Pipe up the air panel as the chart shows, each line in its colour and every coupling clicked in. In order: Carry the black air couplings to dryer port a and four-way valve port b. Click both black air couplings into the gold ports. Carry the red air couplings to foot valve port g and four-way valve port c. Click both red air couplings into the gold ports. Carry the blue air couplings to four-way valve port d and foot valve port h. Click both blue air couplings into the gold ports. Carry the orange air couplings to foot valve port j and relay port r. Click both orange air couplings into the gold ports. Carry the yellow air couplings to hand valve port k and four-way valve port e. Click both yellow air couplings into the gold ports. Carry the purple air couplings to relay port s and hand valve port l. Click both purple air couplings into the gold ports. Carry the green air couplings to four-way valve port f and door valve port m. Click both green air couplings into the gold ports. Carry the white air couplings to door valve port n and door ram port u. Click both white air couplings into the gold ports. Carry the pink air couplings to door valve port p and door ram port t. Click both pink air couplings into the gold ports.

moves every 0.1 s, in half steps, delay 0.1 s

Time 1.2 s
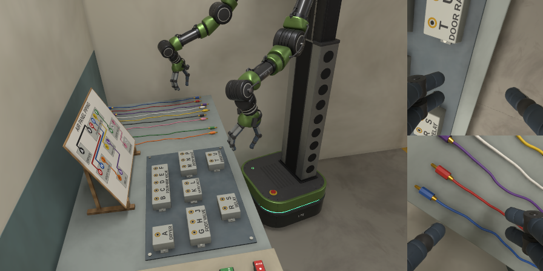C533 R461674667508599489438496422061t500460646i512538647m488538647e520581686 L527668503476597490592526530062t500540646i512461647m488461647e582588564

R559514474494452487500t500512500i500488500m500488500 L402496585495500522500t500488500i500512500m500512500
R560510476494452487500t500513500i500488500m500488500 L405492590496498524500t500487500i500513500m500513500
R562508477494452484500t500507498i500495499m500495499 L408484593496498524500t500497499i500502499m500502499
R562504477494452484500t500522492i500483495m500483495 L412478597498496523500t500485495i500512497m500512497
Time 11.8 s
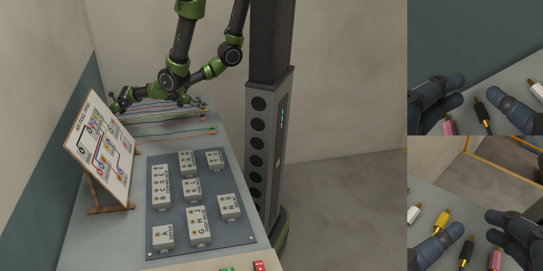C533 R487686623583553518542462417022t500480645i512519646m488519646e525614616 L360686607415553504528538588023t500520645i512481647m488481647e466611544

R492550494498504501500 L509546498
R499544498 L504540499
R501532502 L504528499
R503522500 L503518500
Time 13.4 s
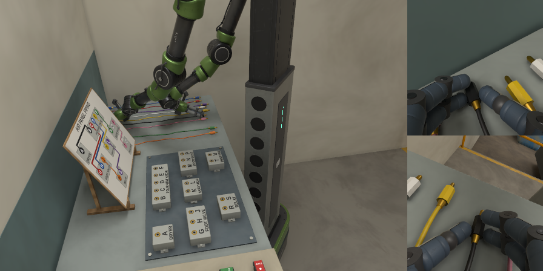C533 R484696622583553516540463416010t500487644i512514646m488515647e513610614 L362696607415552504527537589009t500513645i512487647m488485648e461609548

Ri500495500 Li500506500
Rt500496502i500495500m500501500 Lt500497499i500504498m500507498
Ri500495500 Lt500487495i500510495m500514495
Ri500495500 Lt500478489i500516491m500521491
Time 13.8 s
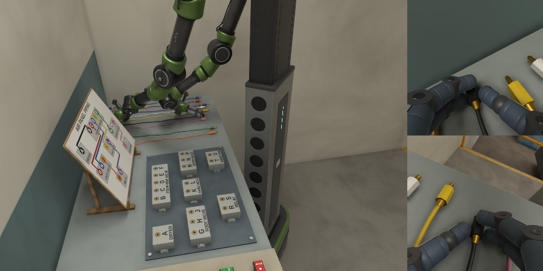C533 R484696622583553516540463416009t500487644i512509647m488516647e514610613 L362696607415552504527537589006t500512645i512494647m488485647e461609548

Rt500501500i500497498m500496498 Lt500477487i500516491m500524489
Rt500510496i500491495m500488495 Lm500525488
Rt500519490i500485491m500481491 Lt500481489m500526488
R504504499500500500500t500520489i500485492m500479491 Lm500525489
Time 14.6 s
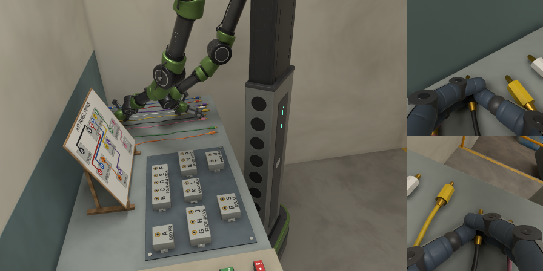C533 R484696622583553516540463416000t500492641i512498642m488515646e513610613 L362696607415552504527538589000t500507642i512502642m488485647e460609549

hold
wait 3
R504494499 L505494496
R502482499 L506482498
R502464499 L510462497502500496500
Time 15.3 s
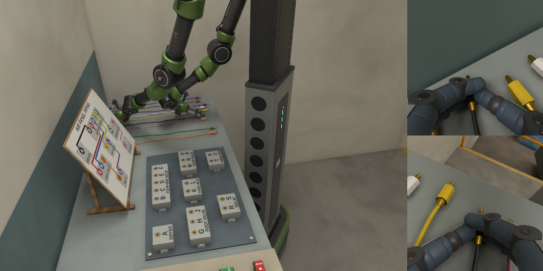C533 R484696622583553516540463416000t500492641i512498642m488515646e514610614 L362696607415552504527538589000t500507642i512502642m488485647e461609549

R499448498498500504500t500511496i500495498m500481492 L516442494503498495500t500485492i500508496m500526488
R501448502497498513500t500505499i500499500m500485494 L525438489508494488500t500490497i500503499m500521491
R504460502494498524500t500502500i500501501m500488495 L530446486516488479500t500496500i500499501m500517494
R508474504493496532500t500503499 L534458485522484471500t500496499
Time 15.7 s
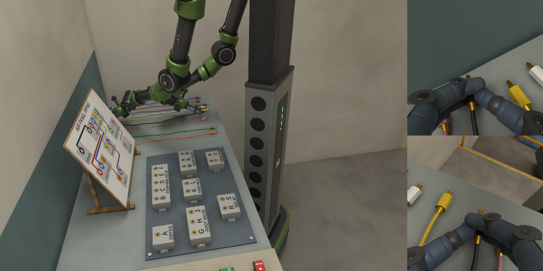C533 R484690622582555516541463417000t500491642i512498642m488514647e520612615 L363690606417555504528535590000t500507643i512502642m488485648e468612543

R509484505490496537500 L537468482525482464500t500494498m500516494
R512486508489494540500t500506498i500499500 L543470480528480461500t500491496i500501499
R513482510491496542500 L550468476528480458500
R516476510491496542500 L558462473528482458500
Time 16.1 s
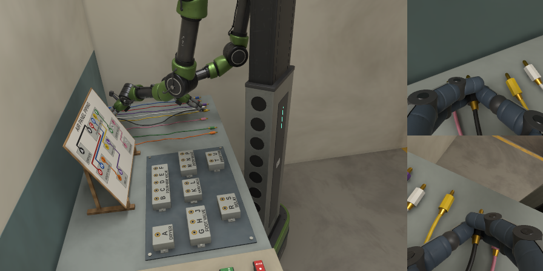C533 R485687622570570514549467419000t500490643i512499643m488514646e535616618 L369684603427569505524519595000t500509644i512500643m488486648e473614538

R517470511491496542500 L564454467528482458500
R516466513491496542500 L569450461525482458500
R514464514491496542500 L574444454525482458500i500503499m500517492
R512462514489496543500 L579438447525482458500t500488495i500505498m500520491
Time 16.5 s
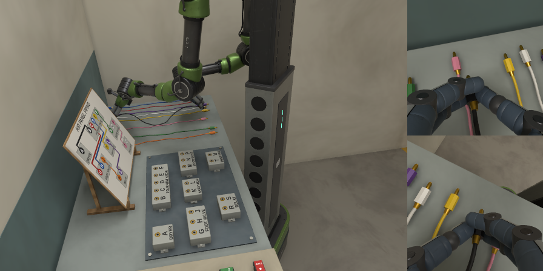C533 R486684624554584512557475422000t500490643i512499643m488514646e551617622 L378679600442581509517501599000t500509644i512500643m488485648e481616533

R509462514489494543500 L584432438525480458500t500486493i500506497m500522490
R501464510489494543500 L590428430525480458500t500483492i500508496m500523489
R491470505491494542500 L594424419523478460500t500481490i500509495m500525487
R476476494491492539500 L596426412522478461500t500479489i500511494m500528486
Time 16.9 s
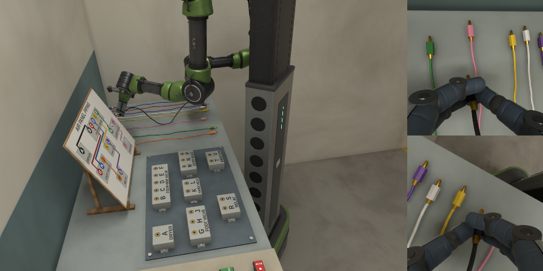C533 R487678626529595507564486425000t500490643i512499643m488514646e567615625 L392668590463591517503483598000t500508644i512502643m488486648e491617527

R459486482490488537500 L595430405518474462500i500510494
R447492471489486533500 L589442407515474464500t500480489
R441496461487484529500 L578454416513476468500
R451498463490486522500 L560470437509482477500
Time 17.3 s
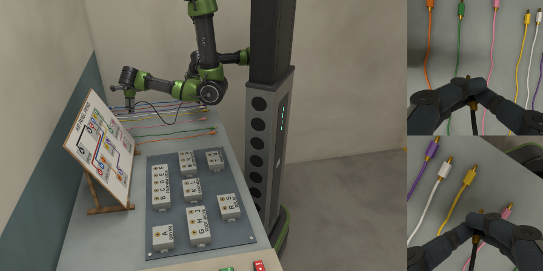C533 R481675624509600502570495429000t500490643i512499643m488514646e573613626 L408657576480595524486473595000t500508644i512503642m488486648e504616523

L535484463
R487500487
L506498495500498497500t500485493i500505497m500524488
Lt500491496i500501499m500520491
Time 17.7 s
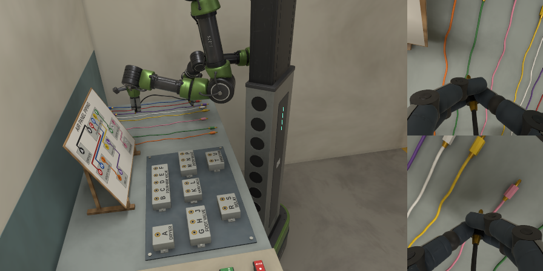C533 R475675620500600498575499434000t500490643i512499643m488514646e572613626 L415653568488595527475471592000t500508643i512503642m488486648e511614523

Lt500494498i500499500m500517492
hold
Lm500517493
hold
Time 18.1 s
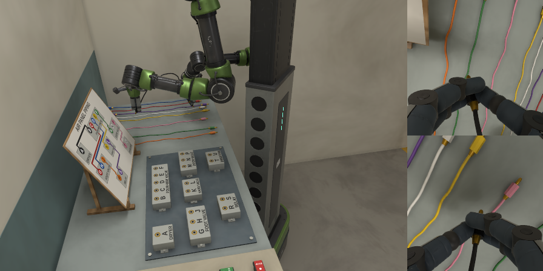C533 R474675620499600498575499434000t500490643i512499643m488514646e572613626 L415653568488596527475471592000t500509644i512501643m488486648e511614524

hold
hold
B499502504
B497506515
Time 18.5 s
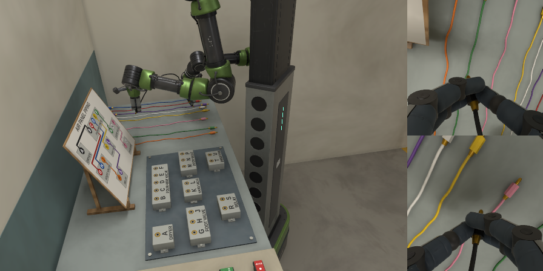C533 R474675620499600498575499434000t500490643i512499643m488514646e572613626 L415653568488596527475471592000t500509644i512501643m488486648e511614524

B495512529
B492518544
B489523556
R499498493 B486527566
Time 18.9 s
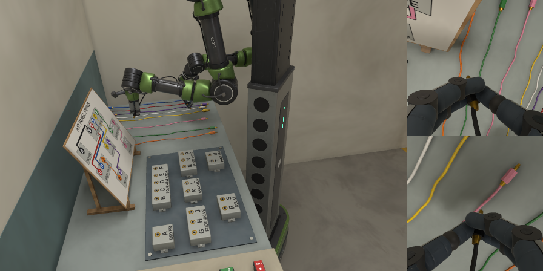C533 R470675611499600498580499439000t500490643i512499643m488514646e567613624 L415653555486596525468471590000t500509644i512501643m488486648e514614517

B485529572
B485530576
L503498500 B485530576
B485529573
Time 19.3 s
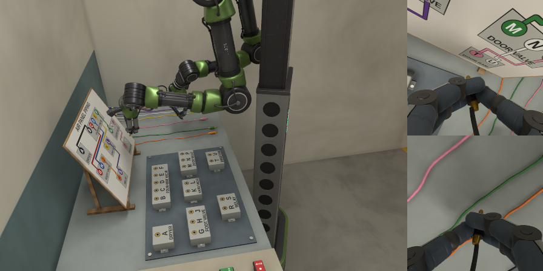C533 R462675586500600498589499454000t500490643i512499643m488514646e554613616 L418653521482596523453471583000t500509644i512501643m488486648e523614500

B486527567
B488523558
B491519547
B494513533
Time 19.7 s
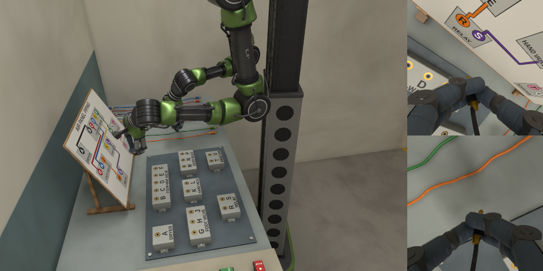C533 R459675554500600498597499475000t500490643i512499643m488514646e543613605 L430653481477596519435471570000t500509644i512501643m488486648e535614486

B497507518
hold
hold
hold
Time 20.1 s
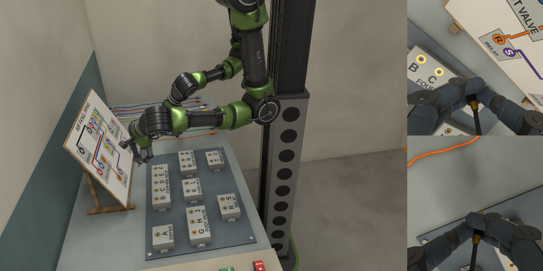C533 R459675545500600498598499482000t500490643i512499643m488514646e540613602 L435653470476595517431471566000t500509644i512501643m488486648e540614482

hold
hold
hold
hold
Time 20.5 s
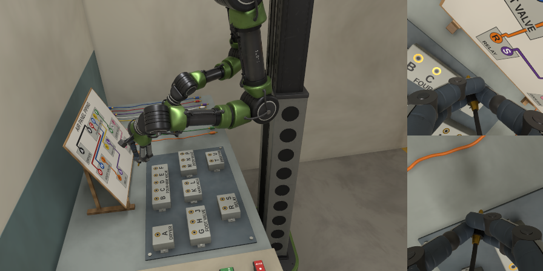C533 R459675546501600498598499481000t500490643i512499643m488514646e539613602 L435653471476596517431471566000t500509644i512501643m488486648e540614482

hold
hold
hold
R494496477494496505500 L510504481503492497500
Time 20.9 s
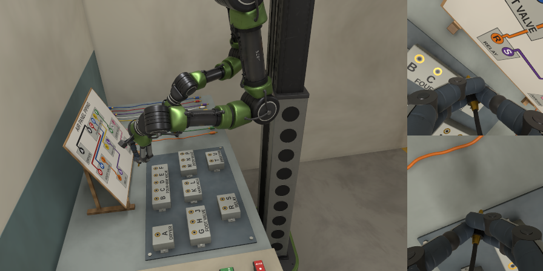C533 R459675546500600498598499482000t500490643i512499643m488514646e539613602 L435653471476596517431471566000t500509644i512501643m488486648e540614482

R486494446488490507500 L519510458509484495500
R477490410480484514500 L533516431515474493500
R472490385474480516500 L542520416518468490500
R472490370470476517500 L545524407521464490500
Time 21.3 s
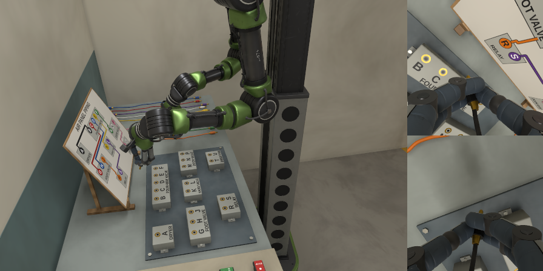C533 R458674541498600494599501484000t500490643i512499643m488514646e537614601 L436654467476595518428470562000t500509644i512501643m488486648e539614484

R472492364470474517500t500508497i500497499m500487495 L545526407521462490500t500491496i500502499m500518492
R478494362470474514500t500510496i500495498m500485494 L542528410521462490500t500488495i500504498m500520491
R480496360470474514500t500513494i500494497m500482493 L542530413521464490500t500486493i500506497m500522489
R483498358472476513500t500515493i500492496m500480492 L539534413521466490500t500484492i500507496m500524488
